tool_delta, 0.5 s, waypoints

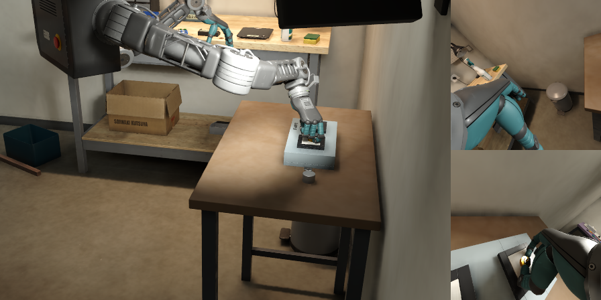R 268 686 1533, 0 100 0, 37 -1 -93, 8, tips 18 31 106, 20 63 109, 7 45 63, -10 43 56. L -20 553 2158, 0 100 0, -82 0 -57, 96, tips 15 12 123, 21 -106 124, 4 -106 125, -13 -107 122. Base. Camera 740, 0 42 91, 100 -1 0

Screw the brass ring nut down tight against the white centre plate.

R502501500501499435509t499494500i499506500m500500500r500500500 L500499500 B500500500
